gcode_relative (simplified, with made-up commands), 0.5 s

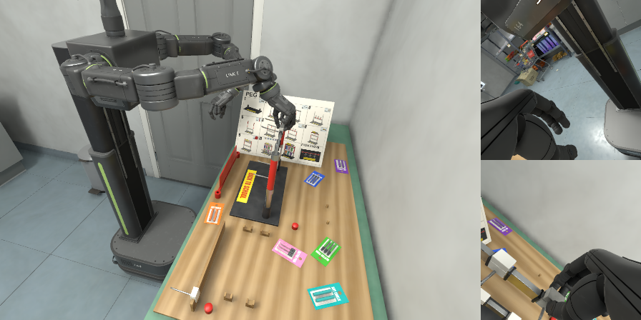R 672 -78 313, 0 2 -100, 100 -3 0, 9, tips 13 27 104, 20 49 106, 6 49 105, -9 36 47, -18 35 43. L 381 114 212, -6 -6 -100, 73 68 -9, 21, tips 12 -23 105, 20 -57 106, 5 -57 105, -8 -34 55, -18 -33 50. Base. Camera 688 -805 706, -16 78 -60, 97 24 4

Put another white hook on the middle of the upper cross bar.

T1 G91 G1 X-0.6 Y-0.5 Z-2.3 A-0.2 B0.1 C0.1 S0.0
T2 G91 G1 X0.0 Y0.0 Z0.0 A0.0 B0.0 C0.0 S21.2
